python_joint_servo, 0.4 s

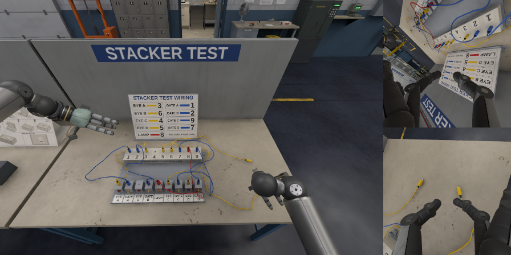R joints -8 21 -2 124 -68 -96 -123, 441 -322 127, 42 -39 -82, -88 -38 -27, 24, tips 0 -21 145, 23 103 129, 0 20 147, -23 103 129. L joints 79 63 -78 68 -69 40 -22, 614 365 314, 22 -73 -65, 61 62 -49, 23, tips 0 21 145, 23 -102 129, 0 -19 147, -23 -99 133. Torso joints 920. Base. Head 0 45. Camera 136 2 789, 70 0 -71, 0 -100 0
right.servo_j([-0.136, 0.375, -0.028, 2.162, -1.194, -1.673, -2.142])
right.gripper.move(0.024)
right.move_thumb(0.000, -0.021, 0.145)
right.move_index(0.023, 0.103, 0.129)
right.move_middle(0.000, 0.020, 0.147)
right.move_ring(-0.023, 0.103, 0.129)
left.servo_j([1.370, 1.104, -1.360, 1.190, -1.204, 0.696, -0.386])
left.gripper.move(0.023)
left.move_thumb(0.000, 0.021, 0.145)
left.move_index(0.023, -0.102, 0.129)
left.move_middle(0.000, -0.019, 0.147)
left.move_ring(-0.023, -0.099, 0.133)
torso.move(0.920)
base.move(0.000, 0.000, 0.000)
head.move(0.000, 0.786)

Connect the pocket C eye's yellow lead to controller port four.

right.servo_j([-0.005, 0.635, -0.345, 2.005, -1.205, -1.604, -2.057])
right.move_thumb(0.000, -0.022, 0.145)
right.move_ring(-0.023, 0.102, 0.129)
left.servo_j([1.372, 1.104, -1.361, 1.188, -1.205, 0.697, -0.387])
left.move_middle(0.000, -0.020, 0.147)
left.move_ring(-0.023, -0.102, 0.129)
